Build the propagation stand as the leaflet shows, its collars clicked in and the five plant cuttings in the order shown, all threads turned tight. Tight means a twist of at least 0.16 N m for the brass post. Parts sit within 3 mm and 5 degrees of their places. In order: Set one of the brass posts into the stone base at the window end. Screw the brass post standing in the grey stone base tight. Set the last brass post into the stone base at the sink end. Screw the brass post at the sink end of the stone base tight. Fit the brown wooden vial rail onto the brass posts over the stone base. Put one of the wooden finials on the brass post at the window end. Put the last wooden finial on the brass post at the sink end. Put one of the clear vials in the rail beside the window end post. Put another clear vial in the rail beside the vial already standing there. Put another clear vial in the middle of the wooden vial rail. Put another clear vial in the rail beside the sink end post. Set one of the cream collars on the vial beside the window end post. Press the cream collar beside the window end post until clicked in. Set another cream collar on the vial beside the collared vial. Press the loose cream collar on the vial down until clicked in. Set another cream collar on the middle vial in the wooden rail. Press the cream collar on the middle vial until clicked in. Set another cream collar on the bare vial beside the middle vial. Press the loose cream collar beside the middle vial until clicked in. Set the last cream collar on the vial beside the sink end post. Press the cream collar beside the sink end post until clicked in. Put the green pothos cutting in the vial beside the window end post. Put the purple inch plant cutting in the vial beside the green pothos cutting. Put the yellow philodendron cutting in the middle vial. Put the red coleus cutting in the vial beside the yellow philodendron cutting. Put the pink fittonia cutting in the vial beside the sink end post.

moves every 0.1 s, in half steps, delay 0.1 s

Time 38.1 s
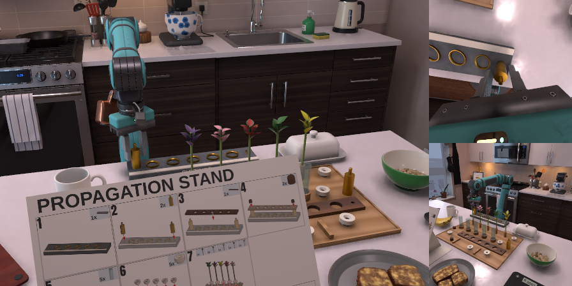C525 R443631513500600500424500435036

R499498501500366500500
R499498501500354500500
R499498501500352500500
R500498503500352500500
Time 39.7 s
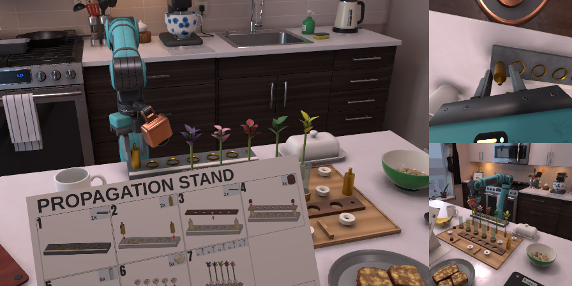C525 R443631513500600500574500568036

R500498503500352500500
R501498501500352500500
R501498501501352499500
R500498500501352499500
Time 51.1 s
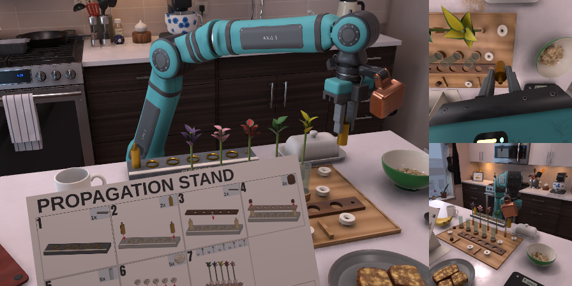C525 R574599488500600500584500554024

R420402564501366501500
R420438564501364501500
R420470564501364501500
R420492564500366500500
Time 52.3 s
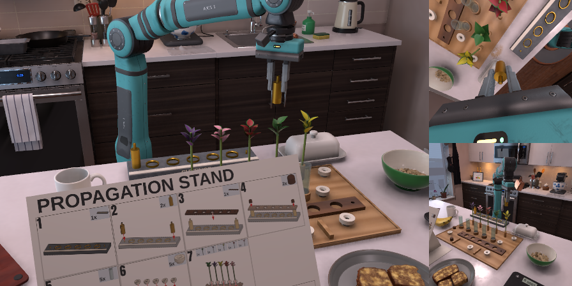C525 R537587518500600500406500533024

R422644564500370500500
R432646557500384500500
R445636547501404501500
R461604532501436501500
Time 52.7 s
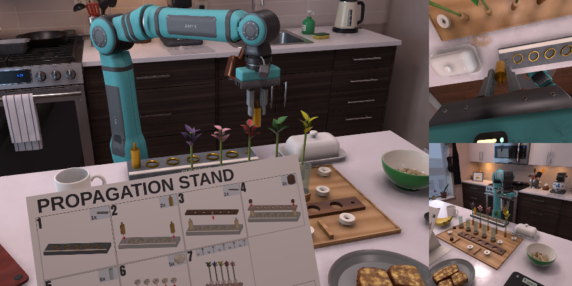C525 R525610528500600499407500462024

R476568519501464501500
R489534509
hold
hold
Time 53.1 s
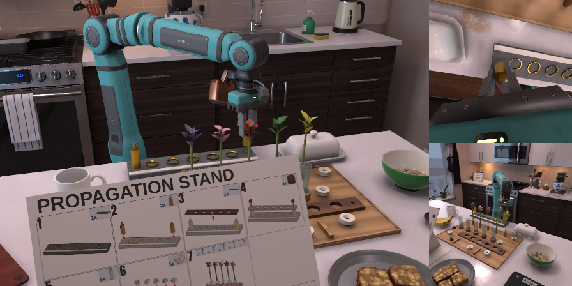C525 R521624532500600500422500438024

hold
hold
R500500503499500499500
R499504504
R499508504
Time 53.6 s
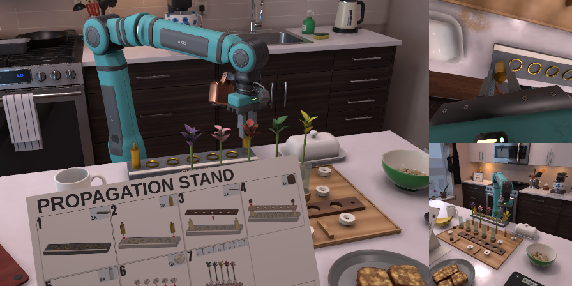C525 R521625532500600500422500437024

R499510504
R499508501
R499508501
R499508501
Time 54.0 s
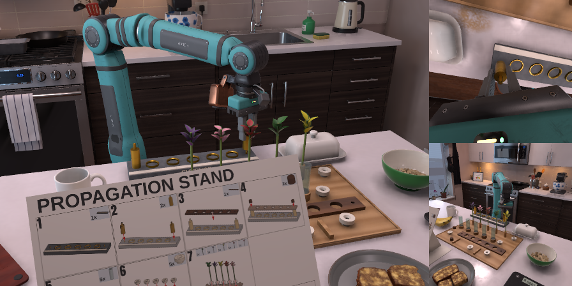C525 R521627533500600500422500437024

R499508501
R499508501
R499508501
R499508501
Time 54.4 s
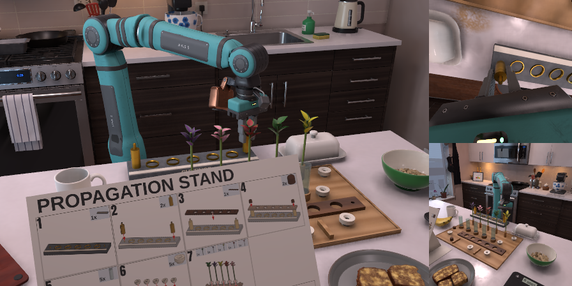C525 R521629533500600500422500437024

R497508503
hold
R497502503
hold
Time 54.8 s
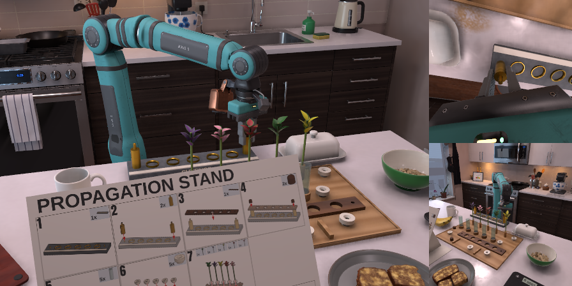C525 R521630533500600500422500437024

hold
R499500501500544500500
R499500501500590500500
R499500501500628500500
R499500501500642500500
R497500503500646500500
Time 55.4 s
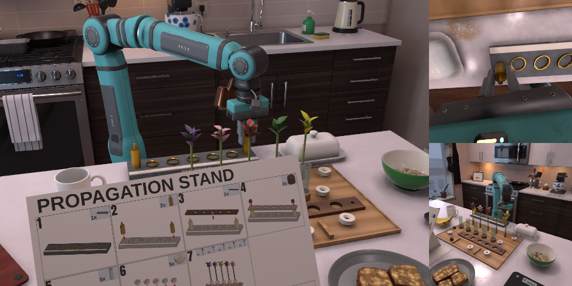C525 R521630533500600500405500469024

R497500503500648500500
R497500503500648500500
R497500503500648500500
R497500503500646500500
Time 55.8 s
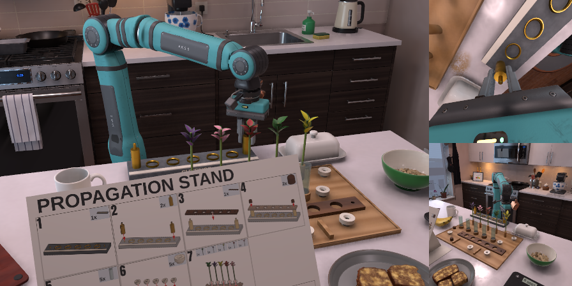C525 R521630533500600500412500548024

R497500503500646500500
R497500503500646500500
R497500503500648500500
R497500503500648500500
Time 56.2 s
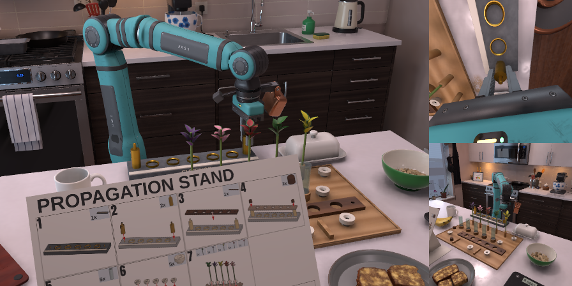C525 R521630533500600500473500596024

R497500503500648500500
R497500503500646500500
R497500503500646500500
R499500501500646500500
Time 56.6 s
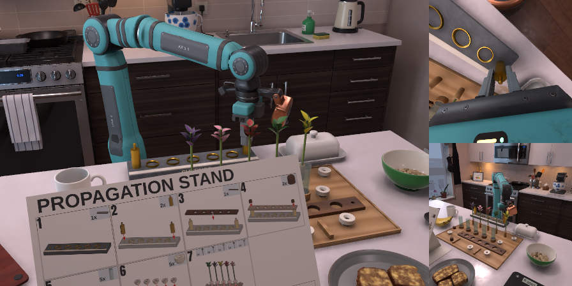C525 R521630533500600500552500585024

R499500501500648500500
R499500501500648500500
R499500501500648500500
R499500501500646500500
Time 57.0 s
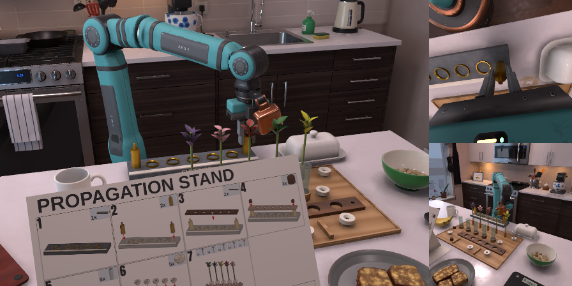C525 R521630533500600500598500521024

R499500501500646500500
R499500501500646500500
R499500501500648500500
R499500501500648500500
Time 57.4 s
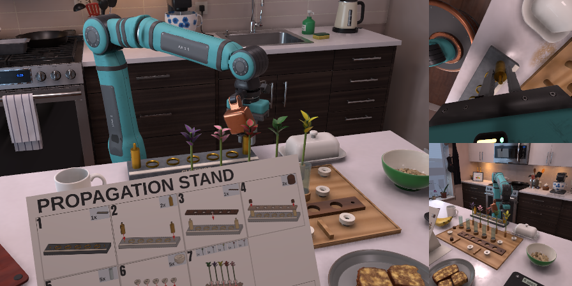C525 R521630533500600500583500444024

R499500501500648500500
R499500501500644500500
R499500501500614500500
R499500501500570500500
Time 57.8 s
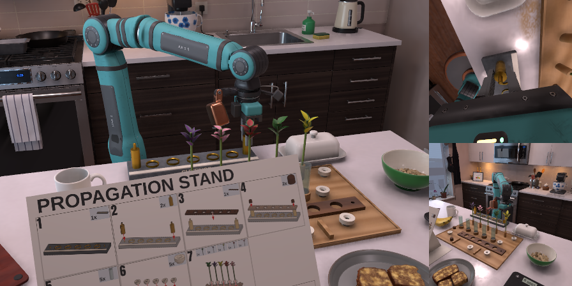C525 R521630533500600500516500401024

hold
hold
hold
hold
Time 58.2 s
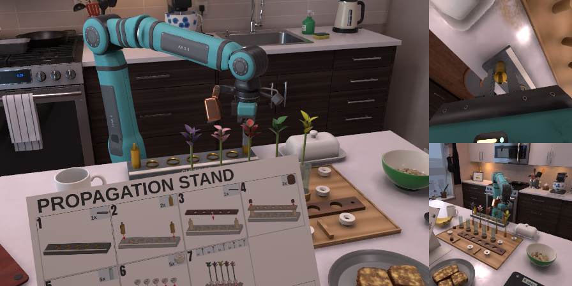C525 R521630533500600500485500401024

R499502501500500500512
hold
hold
hold
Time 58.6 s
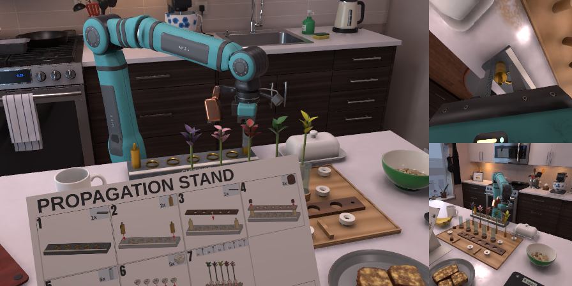C525 R521631533500600500485500401036

R497498503499486499500
R497498503499446499500
R497498503500402500500
R499496501500370500500
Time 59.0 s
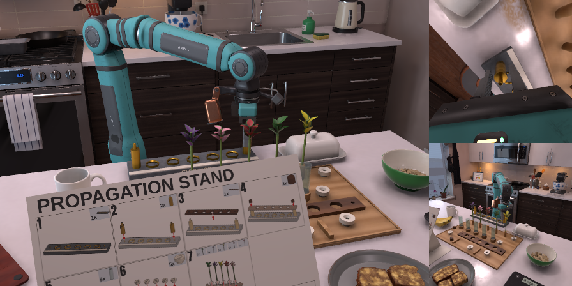C525 R521631533500600500499500400036

R499498501500358500500
R499498501500354500500
R497498503500354500500
R497498503500352500500
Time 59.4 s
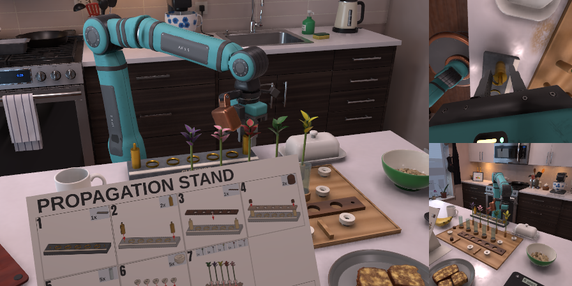C525 R521631533500600500569500428036

R499496501499352499500
R499496501499352499500
R499496501500354497500
R497498503500354500500
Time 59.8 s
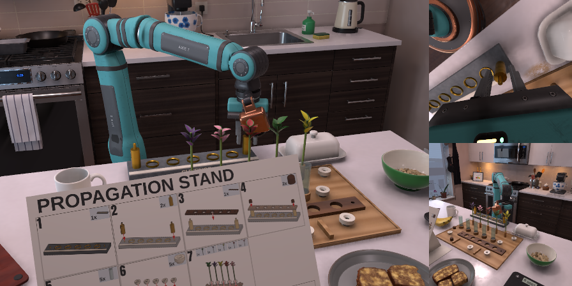C525 R521631533500600500600500501036

R499498501500354500500
R499498501500352500500
R499498501500352500500
R497498500501354499500
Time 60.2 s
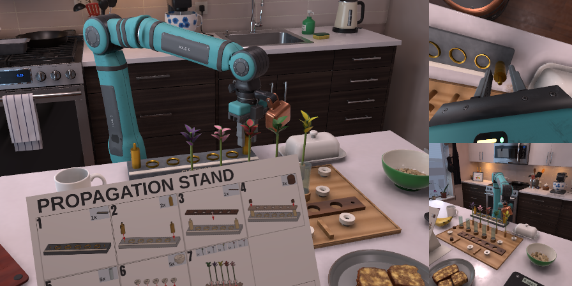C525 R521631533499600500568500574036

R497498500500354500500
R497498500500354500500
R499498501500352500500
R497498503500352500500
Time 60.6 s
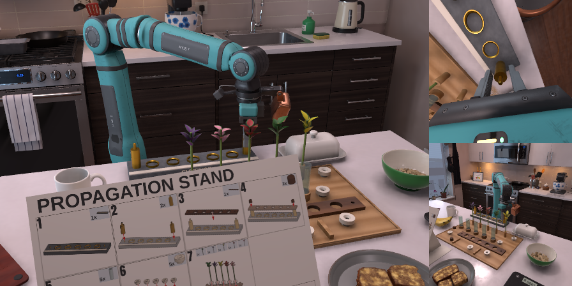C525 R521631533499600500493500600036

R499498501500354500500
R499498501500354500500
R499498501501354501500
R499498501501352501500
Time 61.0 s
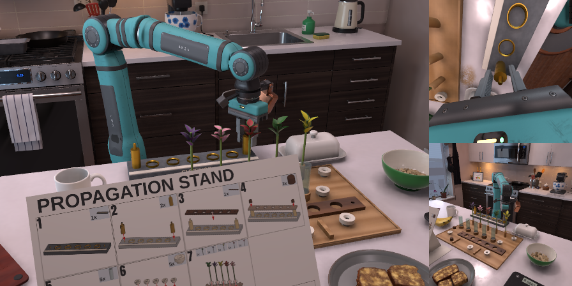C525 R521631533500600499423500564036

R499498501501360501492
R499498501500398500500
R499498501500442500492
hold
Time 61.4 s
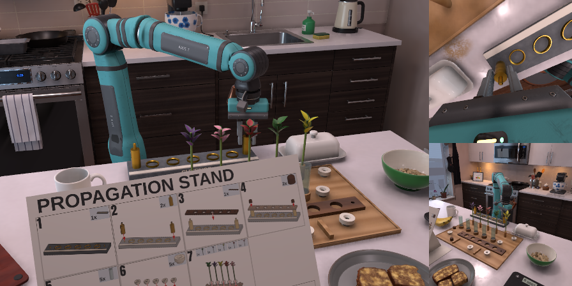C525 R521631533500600500400500498025

R499496501500494500492
hold
R499496501500508500500
R497498503500546500500
R497498503500590500500
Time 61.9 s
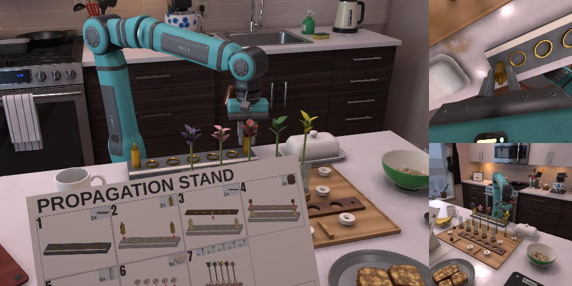C525 R521631533500600500400500493024

R497498503500626500500
R497498503500642500500
R497498503500646500500
R497498503500646500500
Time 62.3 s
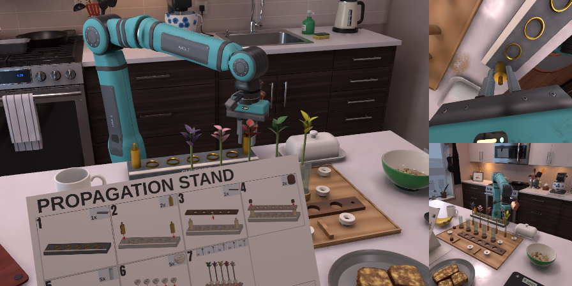C525 R521631533500600500412500548024

R497498503500646500500
R499498501500646500500
R499498501500648500500
R499498501500648500500
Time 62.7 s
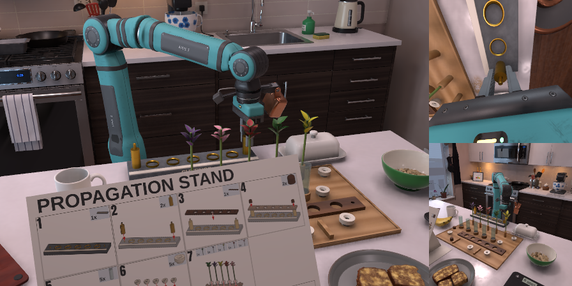C525 R521631533500600500474500597024

R499498501500648500500
R499498501500646500500
R499498501500646500500
R499498501500646500500
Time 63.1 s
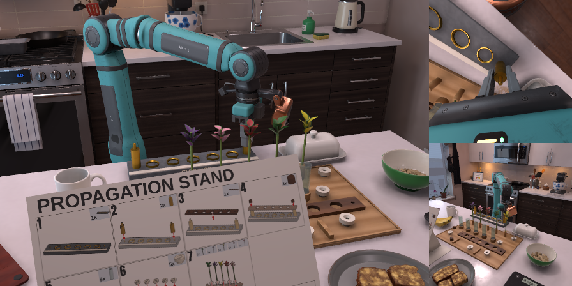C525 R521631533500600500553500585024

R499498501500648500500
R499498501500648500500
R499498501500648500500
R499498501500646500500
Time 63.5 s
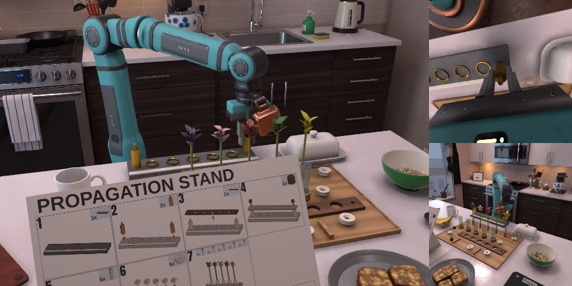C525 R521631533500600500598500520024

R499498501500646500500
R499498501500646500500
R499498501500648500500
R499498501500648500500
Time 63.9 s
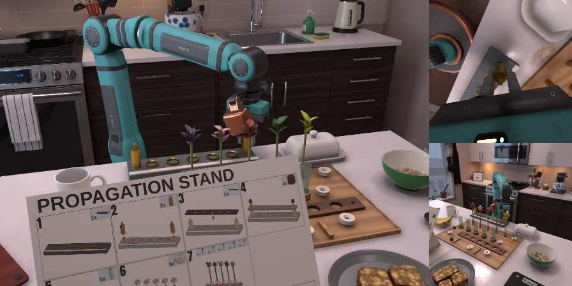C525 R521631533500600500582500442024

R499498501500648500500
R499498501500644500500
R499498501500610500500
R499498501500566500500
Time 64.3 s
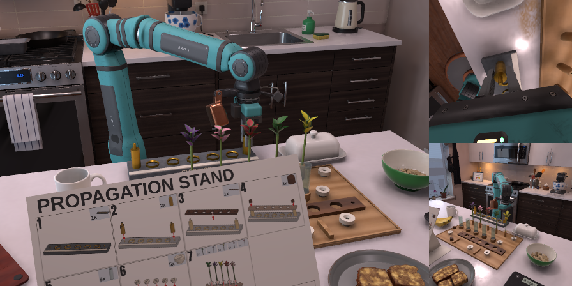C525 R521631533500600500514500401024

hold
hold
hold
hold
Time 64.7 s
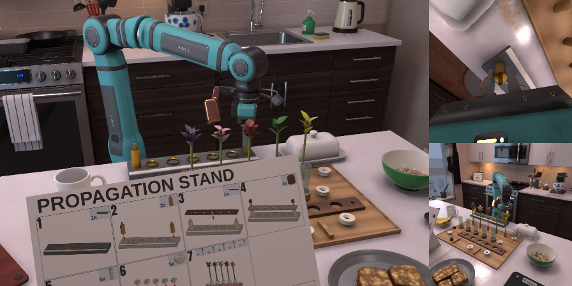C525 R521631533500600500485500401024

R499498501500500500512
hold
hold
hold
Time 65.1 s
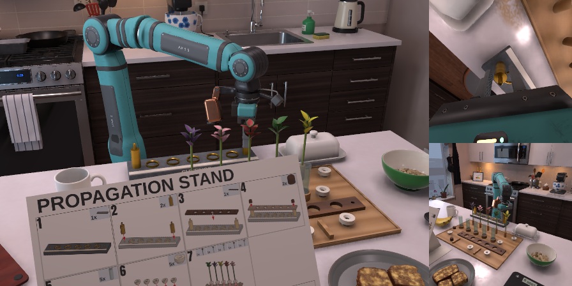C525 R521631533500600500485500401036

R497498503500484500500
R497498503500442500500
R497498503500398500500
R499496501500368500500
R499496501500356500500
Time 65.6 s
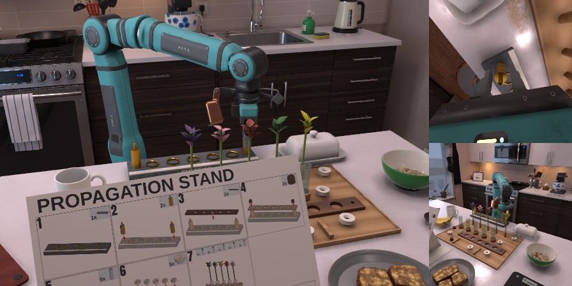C525 R521631533500600500509500400036

R499498501499354499500
R499498501499354499500
R497498503499354499500
R497498503500352500500
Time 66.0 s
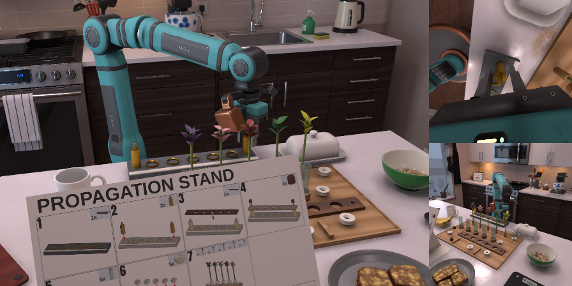C525 R521631533500600500577500437036

R497498503500352500500
R499498501500352500500
R499498501501354499500
R499498501501354499500
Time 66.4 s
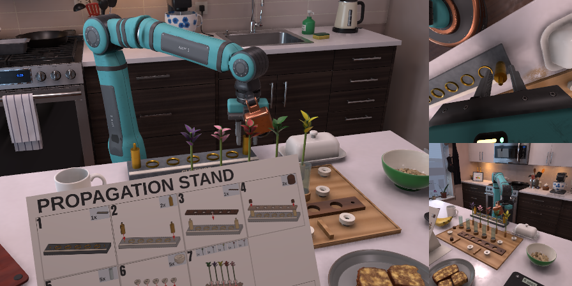C525 R521631533500600500599500513036

R499498501500354500500
R499496501500352500500
R499496501500352500500
R499498501501352499500
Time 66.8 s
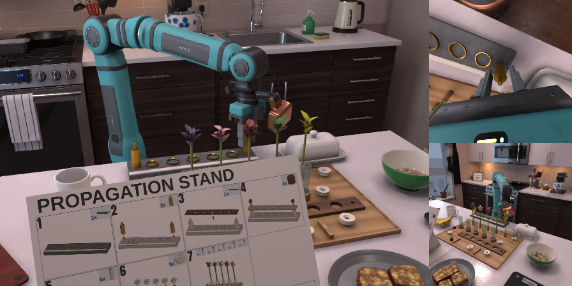C525 R521631533499600500558500581036

R497498500501354499500
R497498500500354500500
R499498501500354500500
R499498501500354500500
